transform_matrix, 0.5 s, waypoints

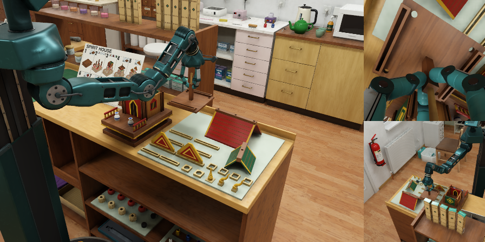R 431 502 1079, 0 1 -100, -35 -94 -1, 8, tips 0 -6 151, 14 8 152, -13 8 152. Base. Camera 641 -768 1627, -17 85 -50, 98 20 2
matrix: 0.936 -0.353 -0.001 0.431 -0.353 -0.935 0.012 0.502 -0.005 -0.010 -1.000 1.079; gripper: 0.008; thumb: 0.000 -0.006 0.151; index: 0.014 0.008 0.152; middle: -0.013 0.008 0.152
base: 0.000 0.000 0.000

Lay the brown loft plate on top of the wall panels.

matrix: 0.944 -0.330 -0.006 0.443 -0.330 -0.944 0.000 0.514 -0.005 0.002 -1.000 1.165; gripper: 0.000; thumb: 0.000 0.002 0.147; index: -0.003 0.000 0.143; middle: 0.003 0.001 0.143
base: 0.001 0.000 0.000
